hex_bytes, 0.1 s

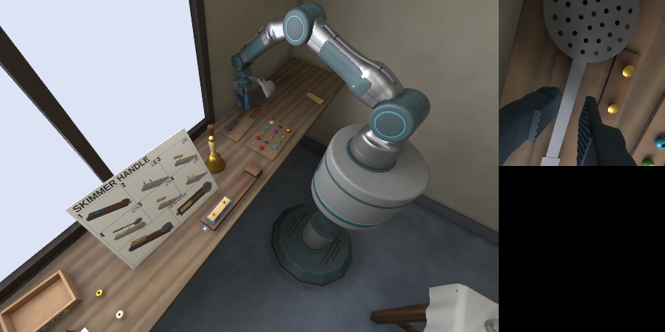R 28 814 986, 13 99 -9, 85 -16 -51, 24. Base. Camera 863, 4 81 59, 100 -5 0

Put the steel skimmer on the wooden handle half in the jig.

8037F783B800800800BB4800800800
